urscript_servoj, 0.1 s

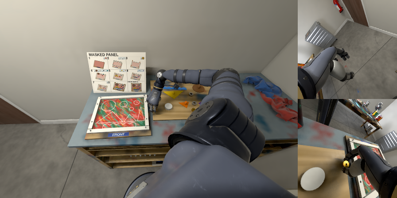R joints 24 75 -44 94 113 -77 -102, 369 -390 912, 0 0 -100, -28 96 0, 20, tips 15 28 124, 24 63 125, 6 63 126, -10 42 58, -22 41 52. L joints 99 69 -84 104 67 -90 64, 542 403 1183, -7 -3 -100, -85 -52 8, 52, tips 15 -13 124, 24 -80 125, 6 -80 125, -10 -40 66, -21 -40 59. Torso joints 789. Base. Head -46 49. Camera 105 -56 1497, 46 -47 -75, -72 -70 0
servoj([0.4266, 1.3153, -0.7751, 1.6360, 1.9679, -1.3423, -1.7767]) # right
rq_move(202) # right
set_thumb([0.015, 0.028, 0.124]) # right
set_index([0.024, 0.063, 0.125]) # right
set_middle([0.006, 0.063, 0.126]) # right
set_ring([-0.010, 0.042, 0.058]) # right
set_little([-0.022, 0.041, 0.052]) # right
servoj([1.7248, 1.2124, -1.4595, 1.8192, 1.1637, -1.5695, 1.1093]) # left
rq_move(118) # left
set_thumb([0.015, -0.013, 0.124]) # left
set_index([0.024, -0.080, 0.125]) # left
set_middle([0.006, -0.080, 0.125]) # left
set_ring([-0.010, -0.040, 0.066]) # left
set_little([-0.021, -0.040, 0.059]) # left
set_torso([0.789])
set_base([0.000, 0.000, 0.0000])
set_head([-0.8024, 0.8549])

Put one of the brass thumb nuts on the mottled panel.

servoj([0.4646, 1.3664, -0.7358, 1.6903, 2.0070, -1.3981, -1.7234]) # right
rq_move(243) # right
set_thumb([0.015, 0.037, 0.122]) # right
set_index([0.023, 0.059, 0.124]) # right
set_middle([0.006, 0.059, 0.124]) # right
set_little([-0.021, 0.040, 0.053]) # right
set_index([0.024, -0.081, 0.125]) # left
set_ring([-0.010, -0.040, 0.065]) # left
set_head([-0.8004, 0.8549])
